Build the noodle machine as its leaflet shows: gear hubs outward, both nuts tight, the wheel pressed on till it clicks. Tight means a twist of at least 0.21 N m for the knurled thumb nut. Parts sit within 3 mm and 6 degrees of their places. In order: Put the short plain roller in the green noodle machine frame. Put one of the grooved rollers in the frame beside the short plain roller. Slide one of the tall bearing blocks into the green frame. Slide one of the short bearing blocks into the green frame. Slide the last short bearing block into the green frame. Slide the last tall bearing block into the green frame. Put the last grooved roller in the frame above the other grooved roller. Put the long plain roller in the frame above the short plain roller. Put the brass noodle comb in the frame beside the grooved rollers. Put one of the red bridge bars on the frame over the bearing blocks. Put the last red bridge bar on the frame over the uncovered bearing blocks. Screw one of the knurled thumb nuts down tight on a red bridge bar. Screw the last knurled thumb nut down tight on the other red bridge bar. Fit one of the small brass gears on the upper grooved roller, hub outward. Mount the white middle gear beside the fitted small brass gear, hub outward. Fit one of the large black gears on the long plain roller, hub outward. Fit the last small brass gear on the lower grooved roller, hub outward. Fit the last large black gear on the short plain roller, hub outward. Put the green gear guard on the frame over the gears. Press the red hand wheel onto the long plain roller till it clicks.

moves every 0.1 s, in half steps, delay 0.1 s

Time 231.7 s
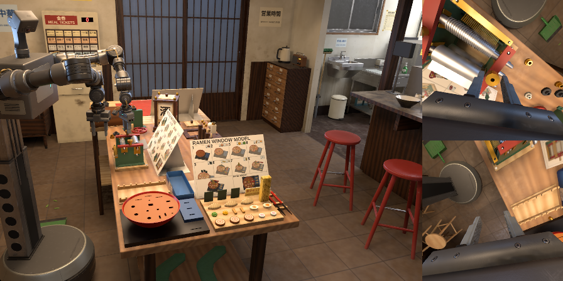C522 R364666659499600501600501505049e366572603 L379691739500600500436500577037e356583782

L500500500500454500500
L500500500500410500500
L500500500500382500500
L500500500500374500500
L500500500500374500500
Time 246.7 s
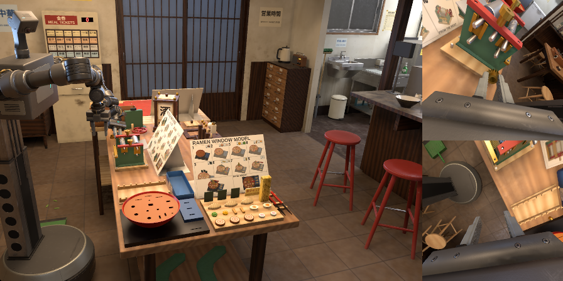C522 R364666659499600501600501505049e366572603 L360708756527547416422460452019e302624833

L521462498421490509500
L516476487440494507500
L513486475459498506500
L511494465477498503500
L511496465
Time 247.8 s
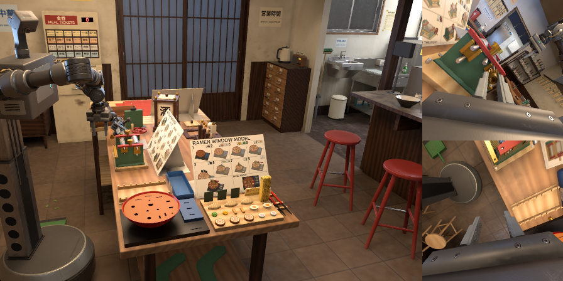C522 R364666659499600501600501505049e366572603 L366701750532500405428436475019e299646824

hold
L499498498
L500498496
L501498491
L502498488500502500500
L504498488
L504500490
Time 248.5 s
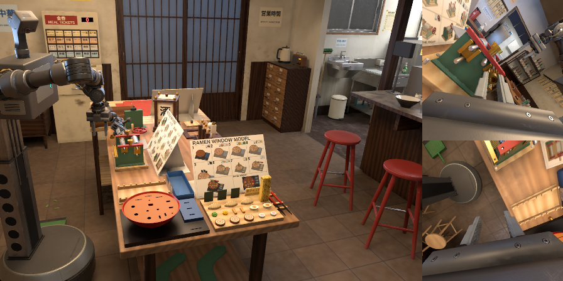C522 R364666659499600501600501505049e366572603 L366701748531500405427436476019e300646823

L504500490
L504500488
L504500488
L502500488
L502500490
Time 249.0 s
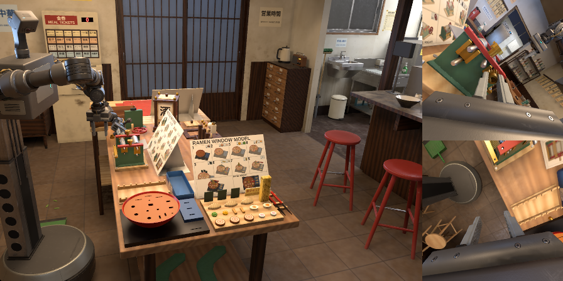C522 R364666659499600501600501505049e366572603 L367701745531500405427436476019e301646822

L502498490
L504498490
L504500490
L502500490
hold
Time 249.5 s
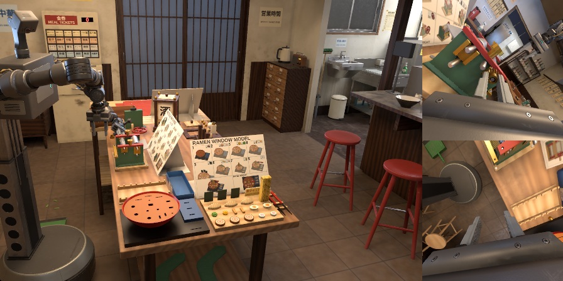C522 R364666659499600501600501505049e366572603 L368701743531500405427436476019e302647821

hold
hold
L500500500500500500510
L500500500500500500506
hold
hold
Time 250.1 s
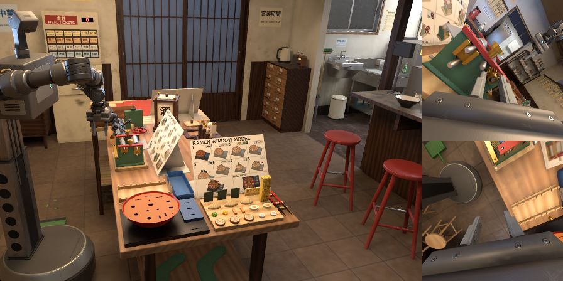C522 R364666659499600501600501505049e366572603 L368701742531500405427436476029e302647821

hold
hold
hold
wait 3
L494498518
L487500538
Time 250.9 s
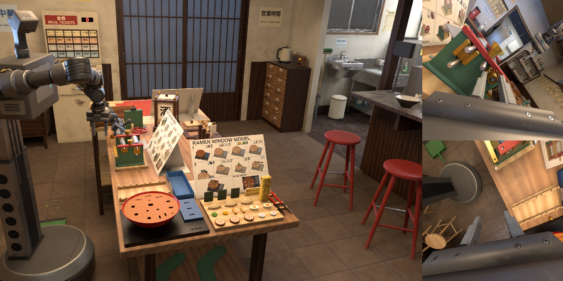C522 R364666659499600501600501505049e366572603 L368701742531500405427436476025e302647821

L484504556507498501500
L488508566517496504512
L501518580536494509500
L515530593556492514500
L526538609575488519500
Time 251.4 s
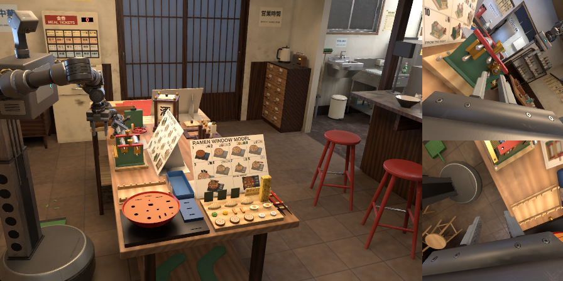C522 R364666659499600501600501505049e366572603 L366702756533512406430437467025e299640827

L529540622589488522500
L524538637596488523500
L516534643594490524500
L505532637588492524500
L500530621578492522500e536460494
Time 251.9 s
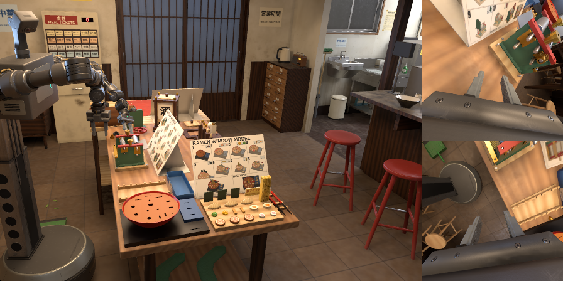C522 R364666659499600501600501505049e366572603 L372712789533578446445469422037e302615835

L498534594564494519500e546476485
L496540569550496516500
L496540538532498510500
L498536516518498506500
L499524503
